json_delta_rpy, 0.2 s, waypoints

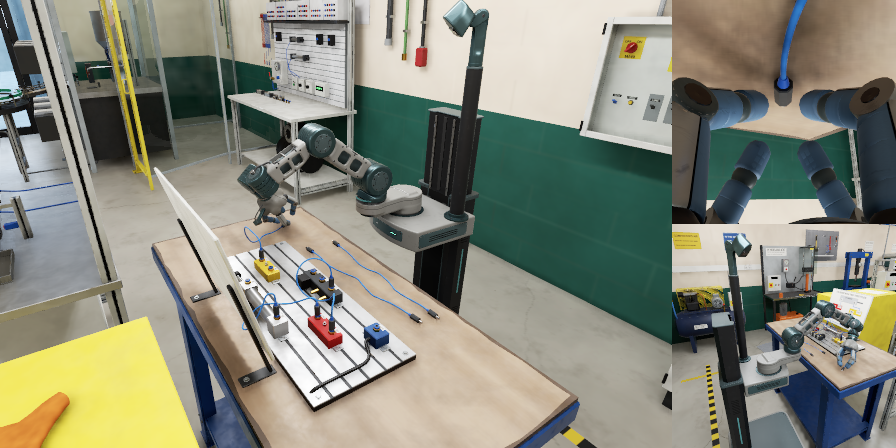R 493 -155 42, -54 -34 -77, -8 -89 45, 40, tips 0 -29 157, 29 0 157, 0 29 157, -29 0 157. Base. Camera 1052 1200 706, -45 -78 -43, -87 50 -1

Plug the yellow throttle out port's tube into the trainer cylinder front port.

{"arm": {"position": {"x": -1.8, "y": -0.1, "z": -11.5}, "rotation": {"roll": 0.1, "pitch": 0.0, "yaw": 0.0}, "grip": 0.24, "thumb": {"thumb_x": 0.0, "thumb_y": 1.5, "thumb_z": -0.5}, "index": {"index_x": -2.3, "index_y": 0.0, "index_z": -0.9}, "middle": {"middle_x": 0.0, "middle_y": -1.9, "middle_z": -0.5}, "ring": {"ring_x": 2.5, "ring_y": 0.0, "ring_z": -1.0}}}
